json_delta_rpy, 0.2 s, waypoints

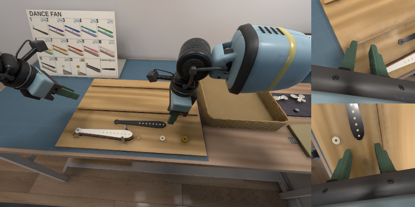R 476 -32 74, 1 15 -99, 100 -1 1, 42. L 507 301 123, 41 -30 -86, -58 -81 0, 24. Base. Camera 215 4 432, 65 4 -76, 6 -100 0

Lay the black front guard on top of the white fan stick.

{"left": {"position": {"x": -0.2, "y": 0.0, "z": -0.3}, "rotation": {"roll": 0.0, "pitch": 0.0, "yaw": -0.1}}, "base": {"forward": 0.0, "left": 4.9, "turn_left": 0.0}}
